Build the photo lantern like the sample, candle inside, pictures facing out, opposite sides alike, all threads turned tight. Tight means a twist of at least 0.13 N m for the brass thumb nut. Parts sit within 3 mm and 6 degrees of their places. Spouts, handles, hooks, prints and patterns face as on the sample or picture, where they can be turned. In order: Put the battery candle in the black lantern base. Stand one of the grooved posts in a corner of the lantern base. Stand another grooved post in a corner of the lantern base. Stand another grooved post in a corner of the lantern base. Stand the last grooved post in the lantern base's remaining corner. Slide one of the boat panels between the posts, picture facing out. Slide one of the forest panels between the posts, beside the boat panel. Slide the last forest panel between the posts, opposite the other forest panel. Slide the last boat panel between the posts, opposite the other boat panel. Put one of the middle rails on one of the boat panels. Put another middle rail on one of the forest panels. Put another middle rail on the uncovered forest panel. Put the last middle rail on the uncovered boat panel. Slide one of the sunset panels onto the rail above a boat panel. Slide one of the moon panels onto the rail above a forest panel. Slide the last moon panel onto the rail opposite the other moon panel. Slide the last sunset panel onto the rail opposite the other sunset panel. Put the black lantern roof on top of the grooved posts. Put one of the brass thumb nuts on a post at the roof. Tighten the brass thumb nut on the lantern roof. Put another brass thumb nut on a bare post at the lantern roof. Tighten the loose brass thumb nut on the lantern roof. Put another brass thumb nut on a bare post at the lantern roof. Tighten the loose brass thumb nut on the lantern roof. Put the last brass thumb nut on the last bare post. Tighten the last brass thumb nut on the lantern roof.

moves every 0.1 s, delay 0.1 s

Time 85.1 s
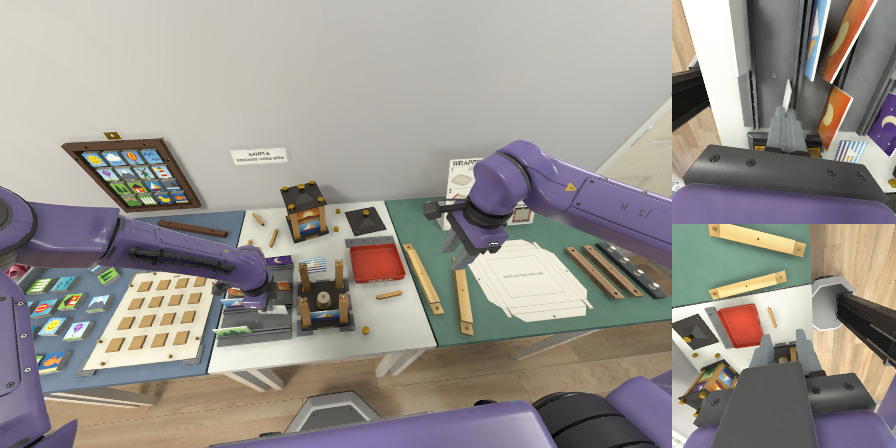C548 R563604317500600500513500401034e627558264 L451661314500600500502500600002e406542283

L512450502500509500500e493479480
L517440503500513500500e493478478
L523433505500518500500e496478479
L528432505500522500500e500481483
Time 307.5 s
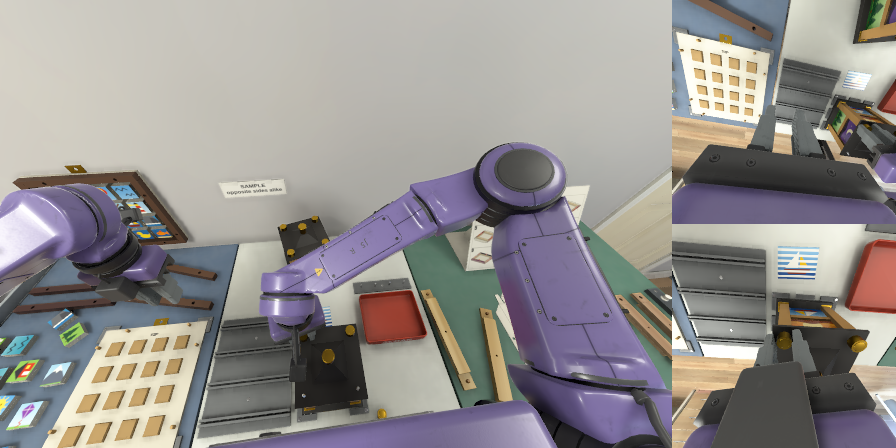C548 R482635287500600500590500544025e556548309 L419605295500600500599500512025e366570234

R500500500500443500500
R501500500500453500500
R501500500500470500500
hold
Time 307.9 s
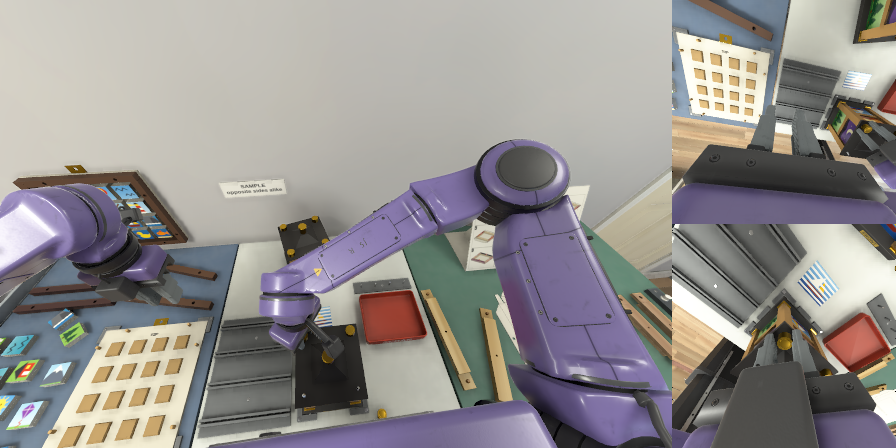C548 R482635287499600500541500591025e556546308 L419605295500600500599500512025e366570234

hold
R500500500500500500491
hold
hold
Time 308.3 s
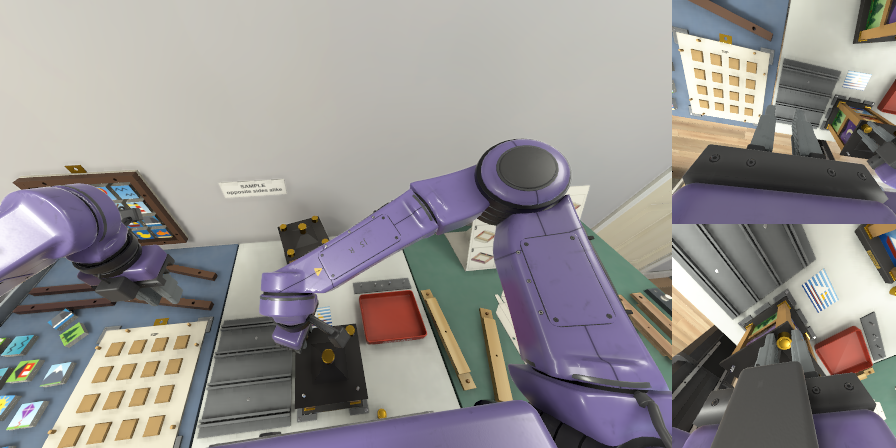C548 R482635287499600500529500596020e556546308 L419605295500600500599500512025e366570234

hold
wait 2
R500500500500513500500
R500500500500527500500
R500500500500544500500
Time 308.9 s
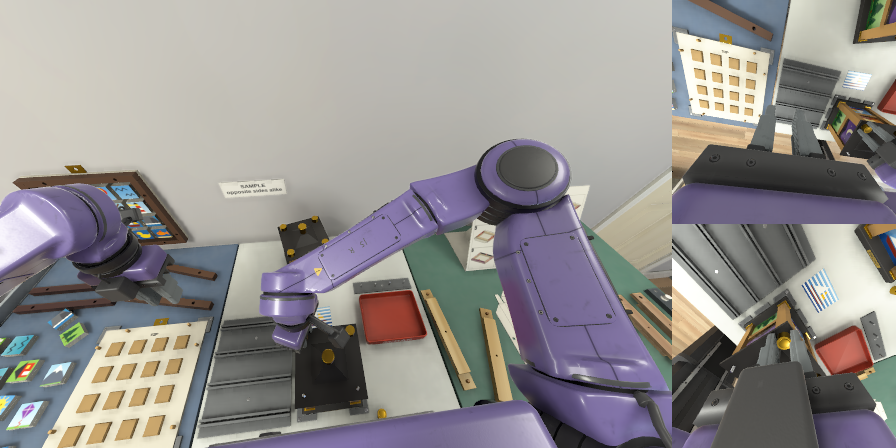C548 R482635287499600500532500595020e556546308 L419605295500600500599500512025e366570234

R500500500500555500500
R500500500500563500500
R500500500500565500500e499501500
R500500500500566500500
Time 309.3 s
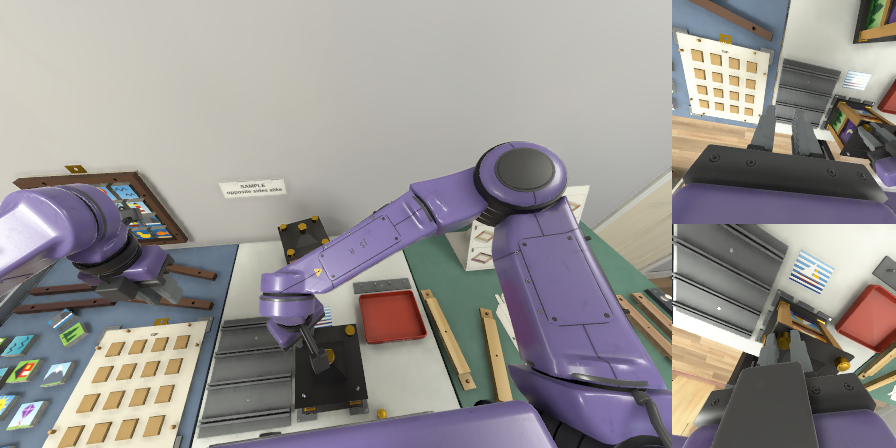C548 R482635287500600500579500561020e556548309 L419605295500600500599500512025e366570234

R500500500500566500500
R500500500500566500500
R500500500500566501500
R500500500500566501500
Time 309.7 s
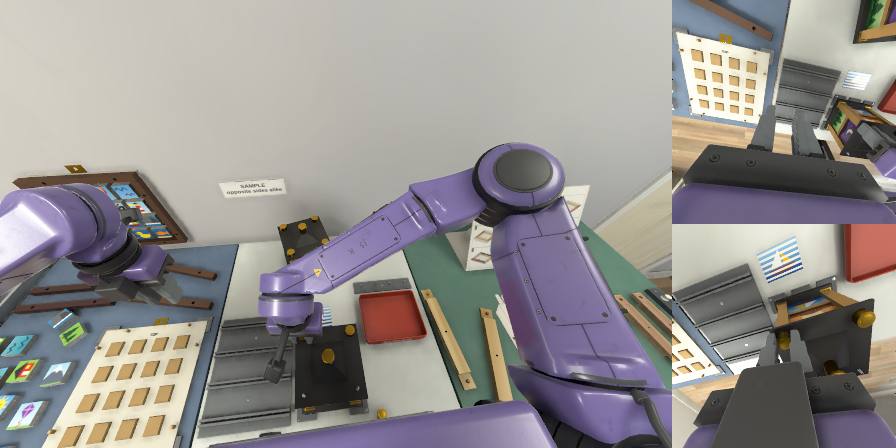C548 R482635287500600501599500488020e556548309 L419604295500600500599500512025e366570234

R500500500500566501500
R501500500500565501500
R501500500500565501500
R501500500500566501500
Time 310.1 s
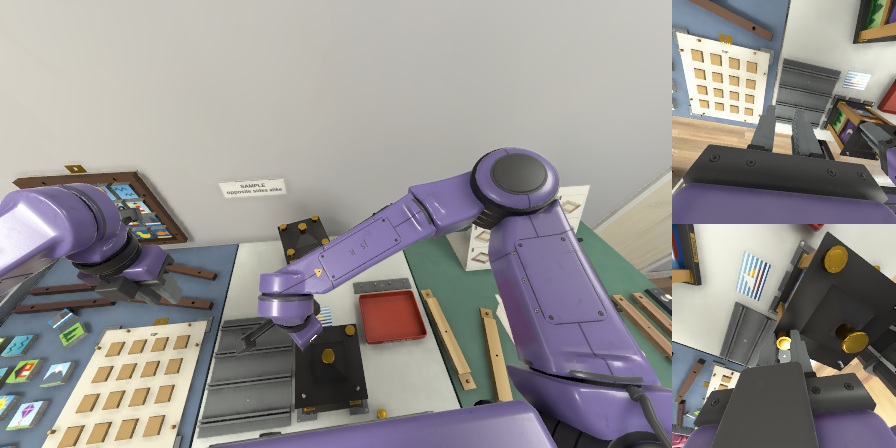C548 R482635287500600500563500422020e557550310 L419604295500600500599500512025e366570234

R501500500500566501500
R501500500500566501500
R501500500500566500500
R501500499499566500500
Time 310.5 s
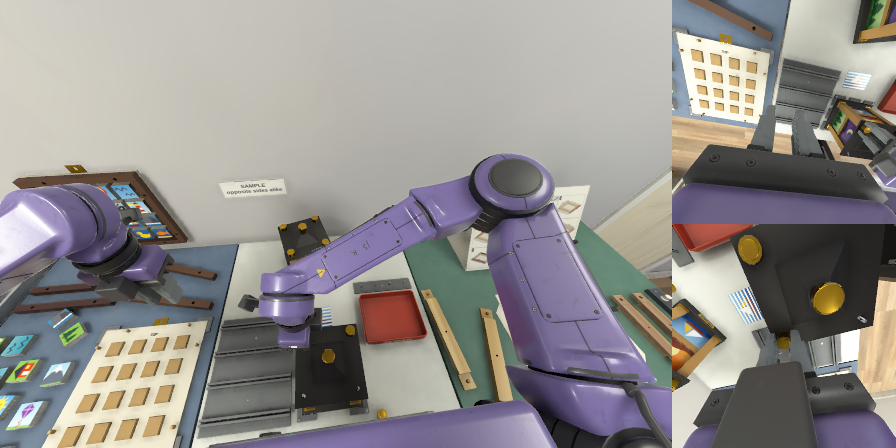C548 R482635287500600501490501400020e558553311 L419604295500600500599500512025e366570234

R501500499499566500500
R500500499499566501500
R500500499500565500500
R500500499500565500500
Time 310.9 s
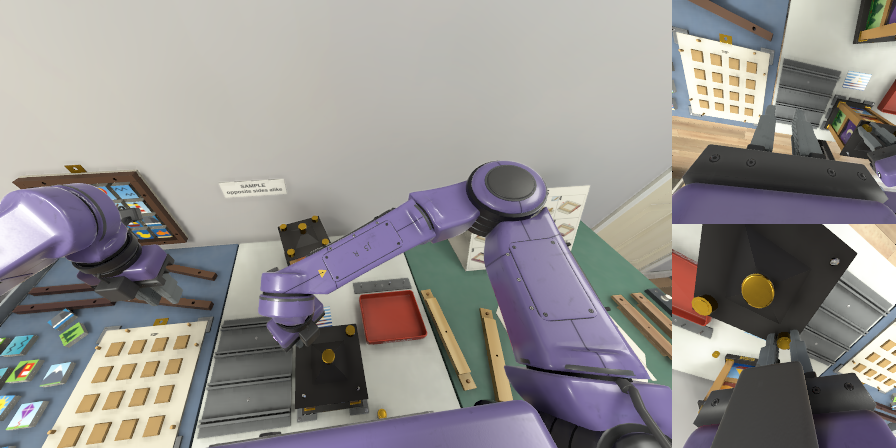C548 R482635287500600500423500436020e559557312 L419604295500600500599500512025e366570233

R500500499500566500500
R500500499499566501500
R500500499499566501500
R500500499499565501500
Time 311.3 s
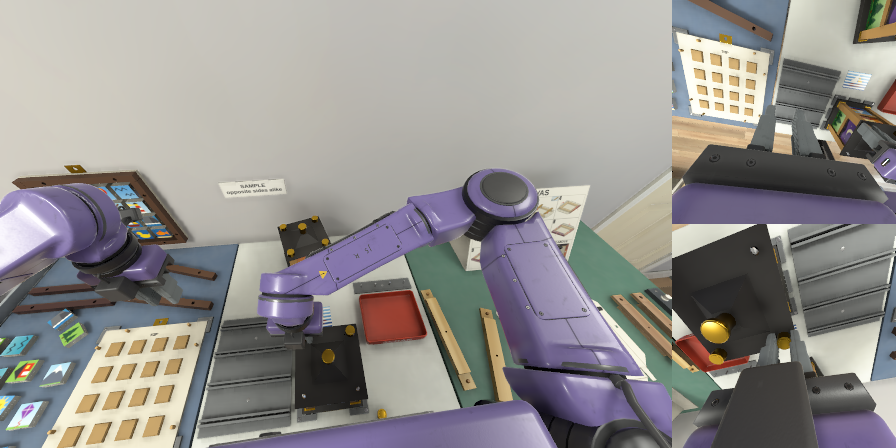C548 R482635287500600501400500508020e559560313 L419604295500600500599500512025e366570233

R500500499500566500500e501510502
R500500500500566500500
R500500500500565500500
R500500500500557501500
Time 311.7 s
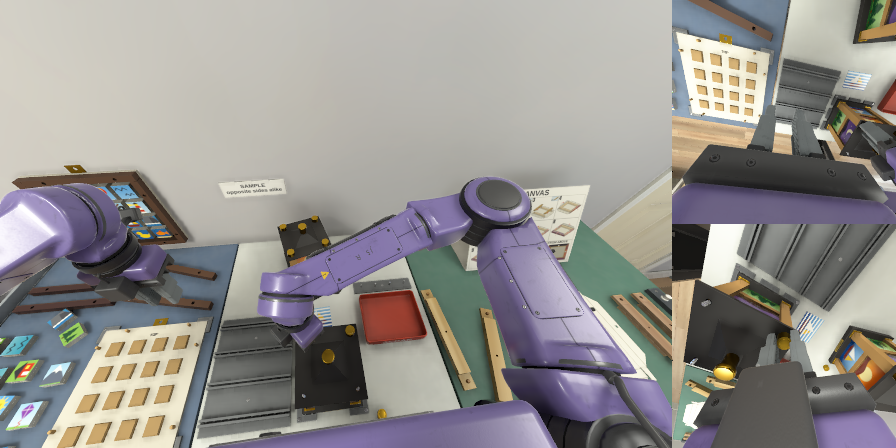C548 R482635287500600501434500575020e560564313 L419604295500600500599500512025e366570233

R500500500500547501510
R500500500500529501506
hold
R500500499500504500500
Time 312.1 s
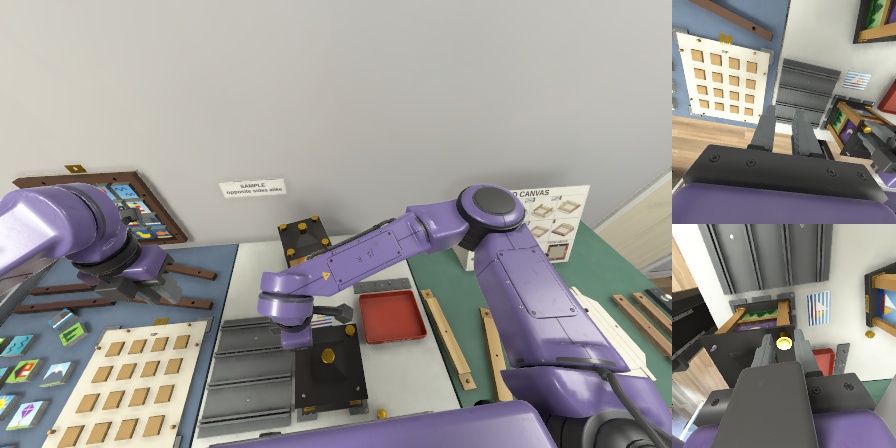C548 R482635287500600501487499599030e560569314 L419604295500600500599500512025e366570234

hold
hold
hold
hold
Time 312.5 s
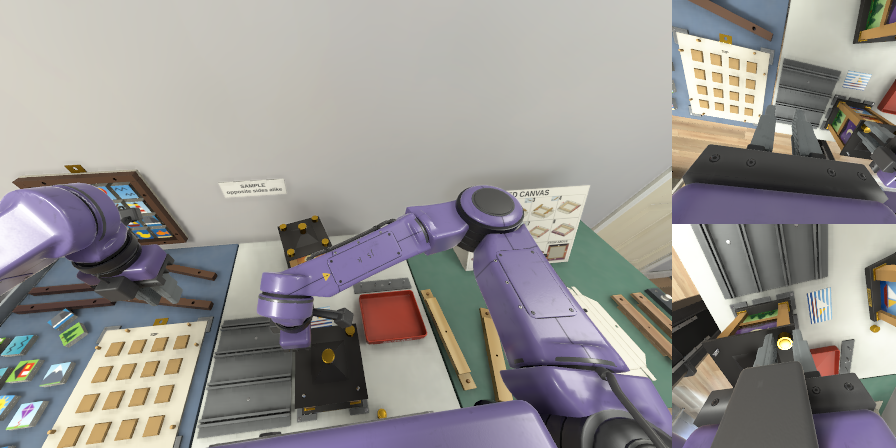C548 R482635286500600501491499600026e560569314 L419604295500600500599500512025e366570234

R500499500500498500500
R500499500500487500500
R500499500500473500500
R500500500500456500500
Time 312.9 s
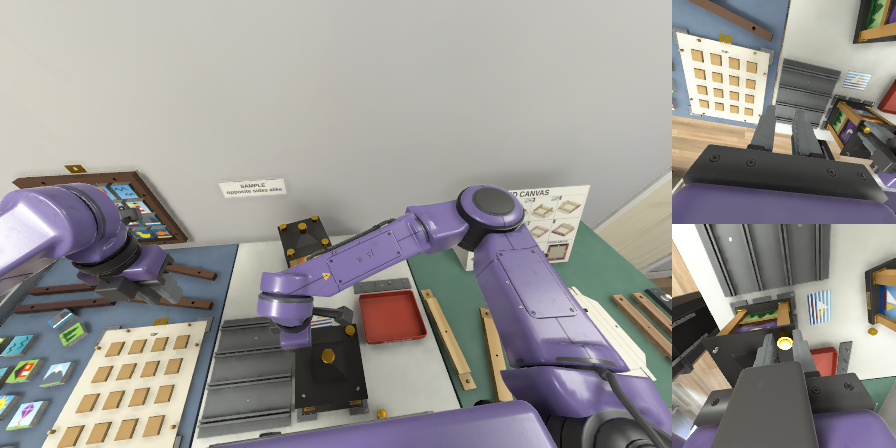C548 R482634286500600501484499599026e560569314 L419604295500600500599500512025e366570234

R501500500500445500500
R501500500500438500500
R500499500500435500500
R500499500500434499500
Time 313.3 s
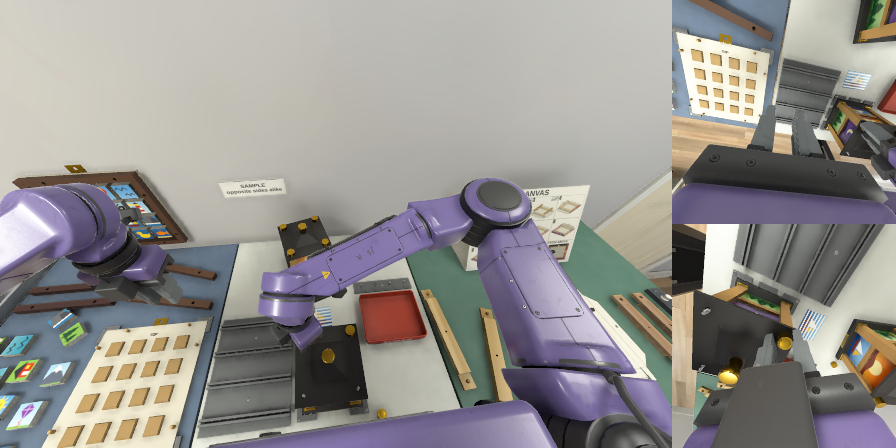C548 R482634286499600500428499570026e560565314 L419604295500600500599500512025e366570234

R500500500500434499500
R500500500501434500500
R500500500500434500500
R500500500500434500500
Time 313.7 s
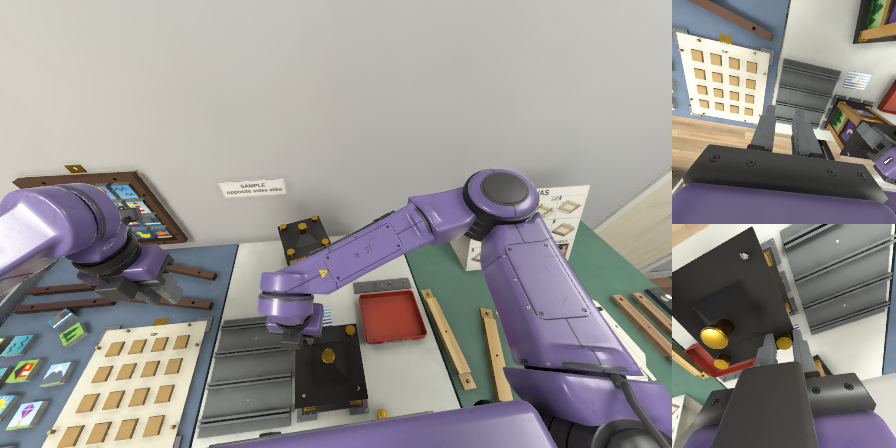C548 R482634286500600500400500499026e559560313 L419604295500600500599500512025e366570234

R501500500500435500500
R500499500500435500500
R500499500501434500500
R500500500501434500500
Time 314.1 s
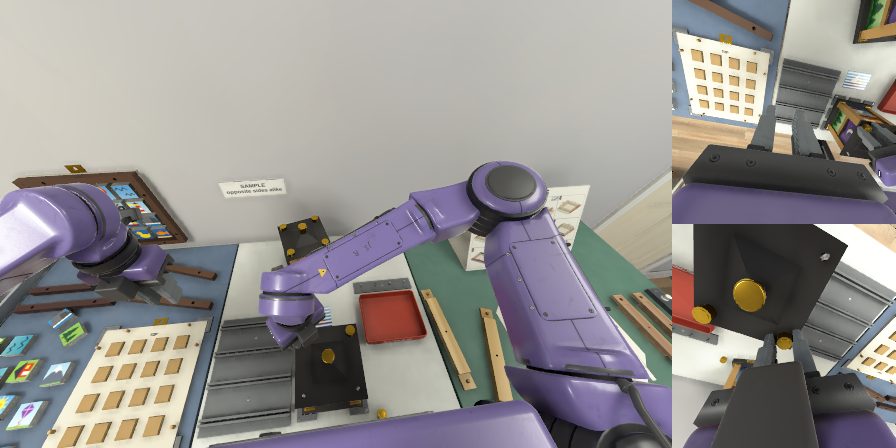C548 R482634286500600500429500429026e559556312 L419604295500600500599500512025e366570234

R500500500500434500500
R500500500500434499500
R500500500500434499500
R500500500500434500500
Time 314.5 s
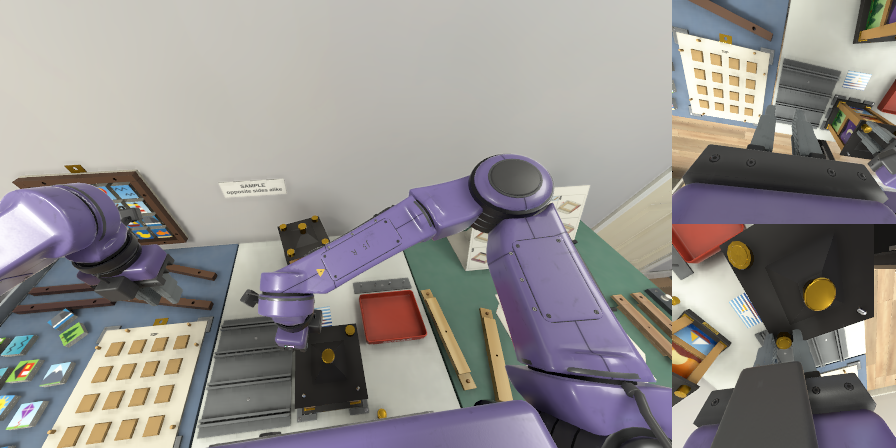C548 R482634287500600500499500400026e558553311 L419604295500600500599500512025e366570234

R500500500500435500500
R501499500500435500500
R501500500500435500500
R500500500500434500500
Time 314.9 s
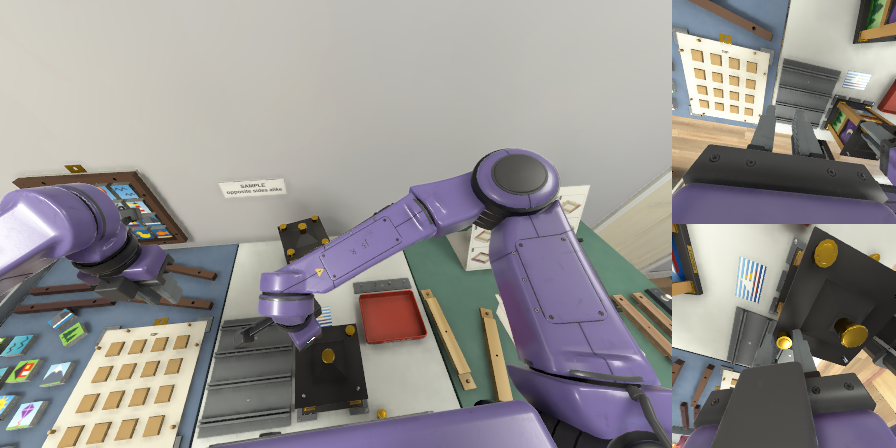C548 R482634287500600500569500428026e557550310 L419604295500600500599500512025e366570234

R500500500500434500500
R500500500501434500500
R500500500501434500500
R500500500501434499500
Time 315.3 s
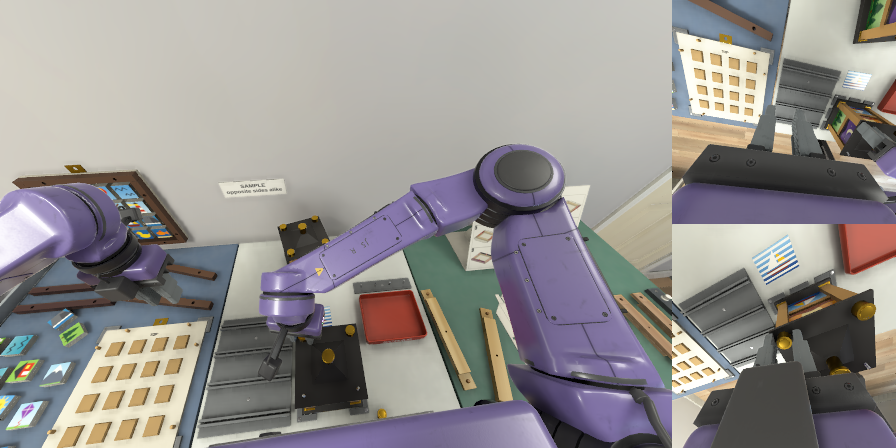C548 R482634287499600500600501497026e557549309 L419604295500600500599500512025e366570234

R500500500500434499500
R500500500500434499500
R500500500500436500500
R500500500500443500500
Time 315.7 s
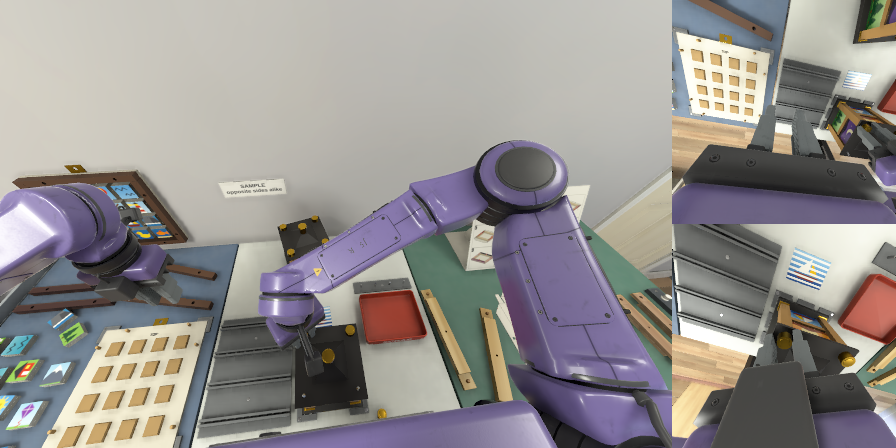C548 R482634287500600500573500568026e556547308 L419604295500600500599500512025e366570234

R501500500500454500500
R501499500500471500500
R500499500500485500500
hold
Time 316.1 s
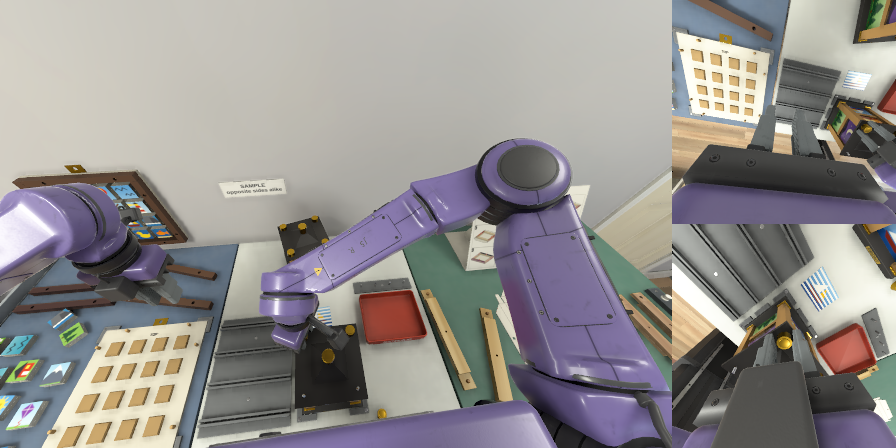C548 R482634287499600500531500595026e556546308 L419604295500600500599500512025e366570234

R500500500500499500490
hold
hold
hold
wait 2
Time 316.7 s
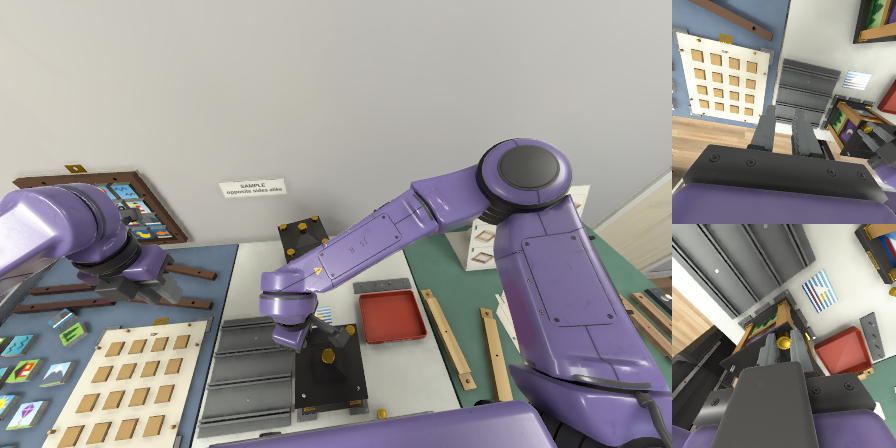C548 R482634287499600500529500596020e556546308 L419604295500600500599500512025e366570234

R501500500500513500500
R501500500500528500500
R501500500500545500500
R501500499500556500500e499500500
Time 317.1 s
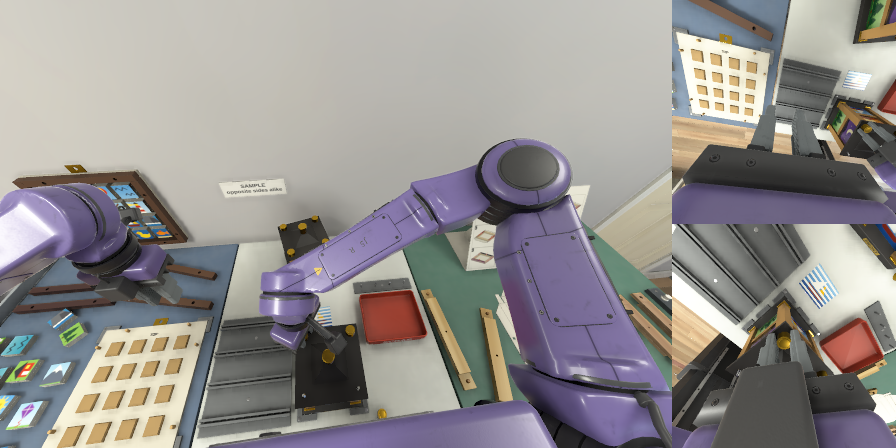C548 R482634287499600500546500589020e557546308 L419604295500600500599500512025e366570234

R501500499500562500500
R500500499500565500500
R500500499500566500500
R500500499499566500500
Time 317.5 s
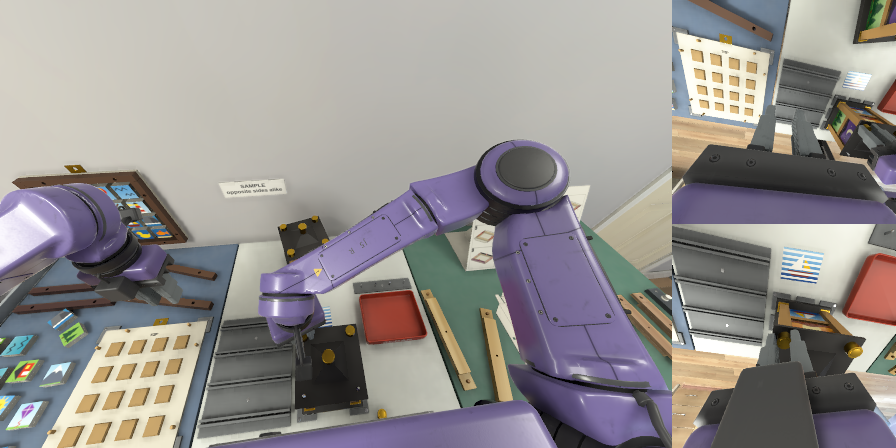C548 R482634287500600501593500536020e556547308 L419604295500600500599500512025e366570233

R500500499499566501500
R500500499500566501500
R500500499500566501500
R500500499500565501500
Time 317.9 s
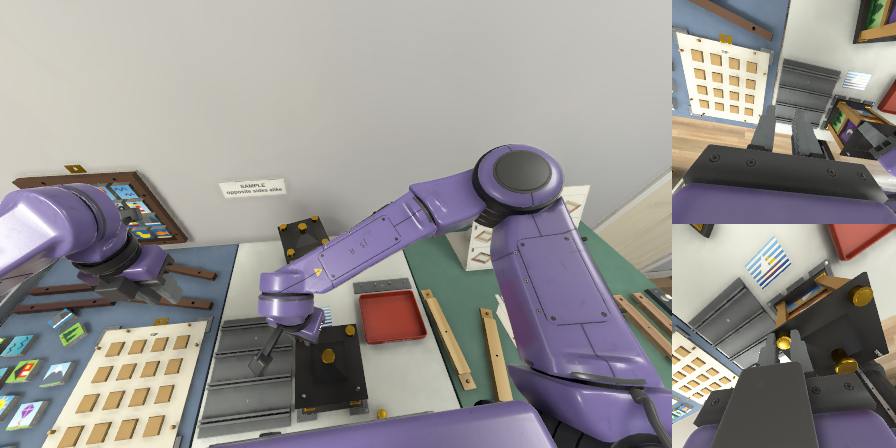C548 R482634287500600500592500460020e557549309 L419604295500600500599500512025e366570233

R500500499500565501500
R500500500500566501500
R500500500500566501500
R500500500500566501500
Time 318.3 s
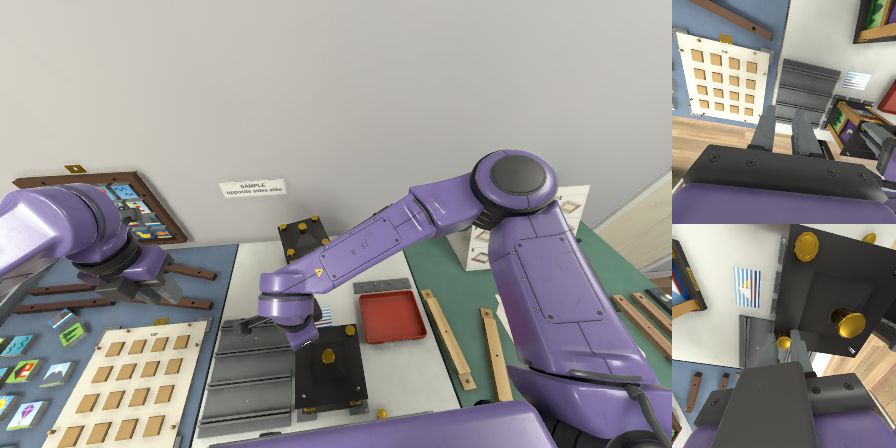C548 R482634287500600500538500407020e557551310 L419604295500600500599500512025e366570233

R500500500500566501500
R500500500500566501500
R500500500500566501500
R500500500500565500500
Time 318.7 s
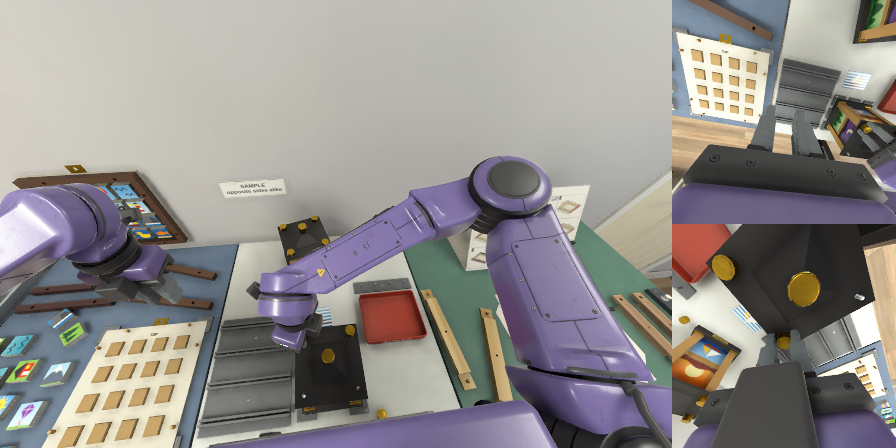C548 R482634287500600501462500408020e558554311 L419604295500600500599500512025e366570234

R500500500499565500500
R500500500499566501500e502508502
R500500500500566501500
R500500500500566501500
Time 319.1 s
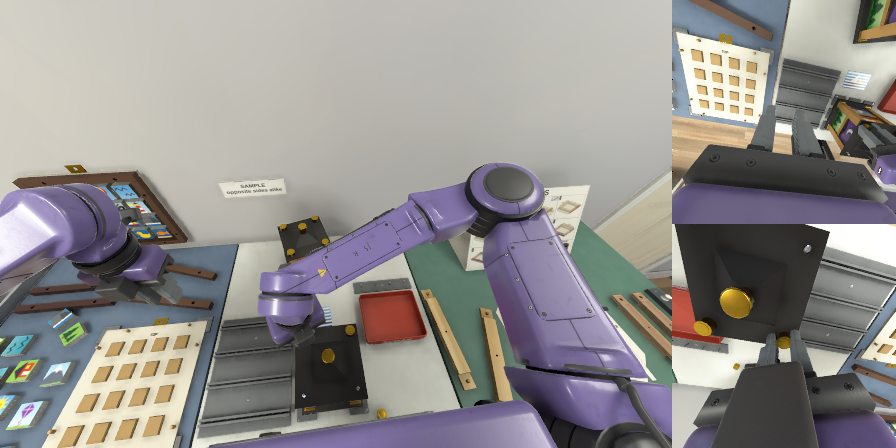C548 R482634287500600500408500460020e559557312 L419604295500600500599500512025e366570234

R500500500500566501500
R500500500500566501500
R500500500500566501500
R500500500499566501500
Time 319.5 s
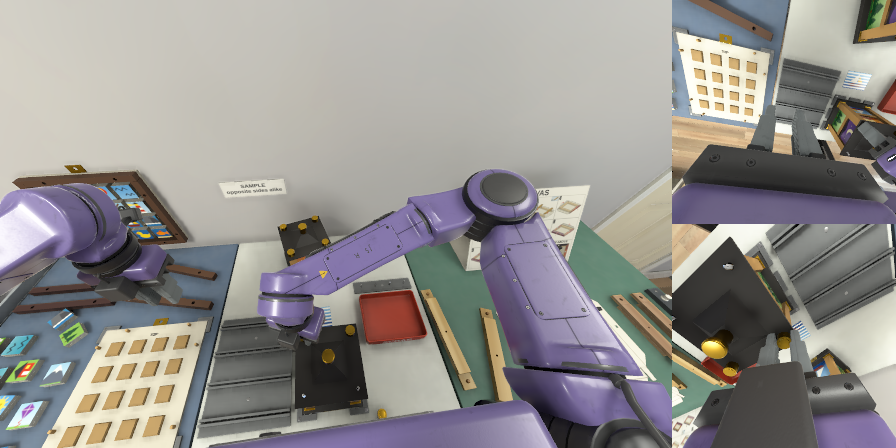C548 R482634287500600501407500536020e559560313 L419604295500600500599500512025e366570234

R500500500499566501500
R500500500500564501500
R500500500500557500500
R500500500500546500510
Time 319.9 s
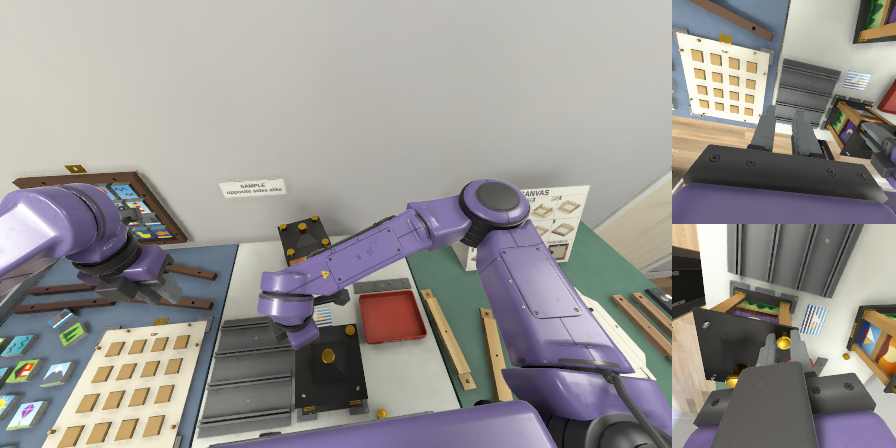C548 R482634287500600500458500591020e560565314 L419604295500600500599500512025e366570234

R500500500500529500505
R500500499500515501500
hold
R501500500500499500500
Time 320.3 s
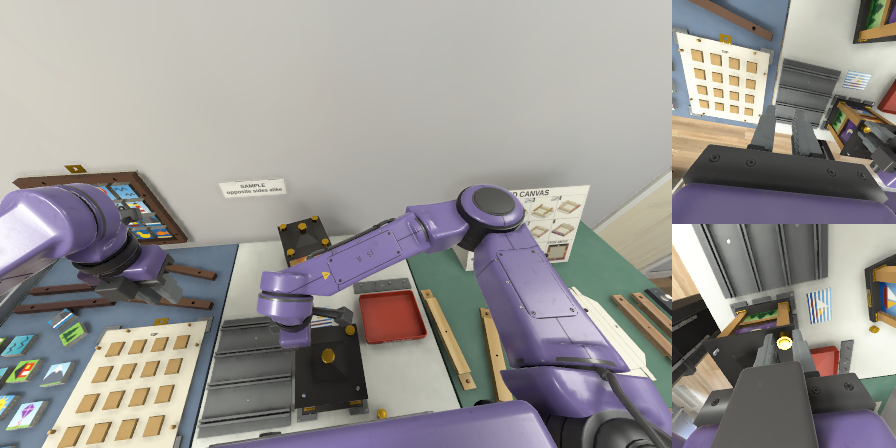C548 R482634287500600500491500600025e560568314 L419604295500600500599500512025e366570234

R501500500500486500500
R500500500500472500500
R500500500500456500500
R500500500500445499500
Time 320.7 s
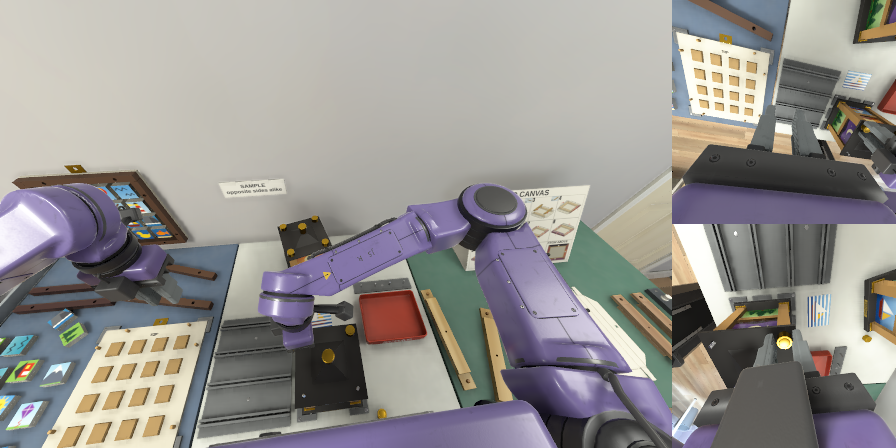C548 R482634287499600500473499596025e561568314 L419604295500600500599500512025e366570234

R500500500500438499500
R500499500500435500500
R500499500500434500500
R501499500500434500500
